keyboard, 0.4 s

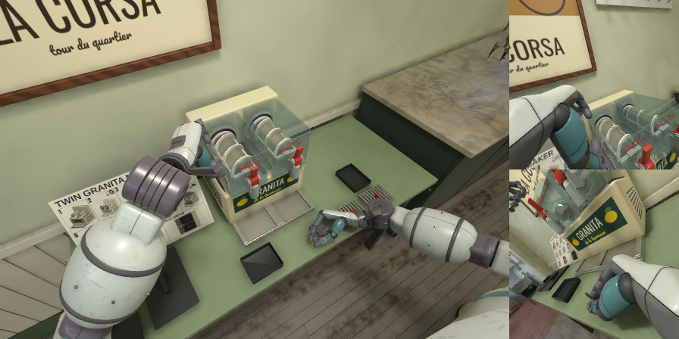R 195 849 399, -66 34 -66, -69 5 72, 0, tips 22 46 153, 25 70 155, 9 54 87. L -122 463 460, 25 85 47, 27 40 -87, 28, tips 24 -24 133, 25 -92 135, 8 -54 92. Base. Camera 869, -2 75 66, 100 2 0

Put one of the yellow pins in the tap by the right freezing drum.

R> r11
